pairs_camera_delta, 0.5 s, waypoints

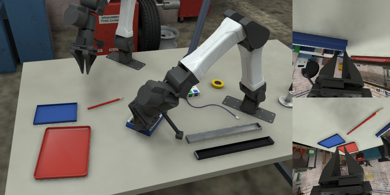R -227 -99 984, -15 98 8, 98 16 -10, 17. L -25 102 904, -66 34 67, -47 50 -72, 17. Camera 664, 5 -78 -62

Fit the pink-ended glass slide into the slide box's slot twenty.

R: position x=+50 y=+80 z=-76 rotation rx=-2.8 ry=-18.4 rz=-16.1 | L: position x=+4 y=-32 z=-18 rotation rx=+0.5 ry=-0.3 rz=+0.0 grip=-2
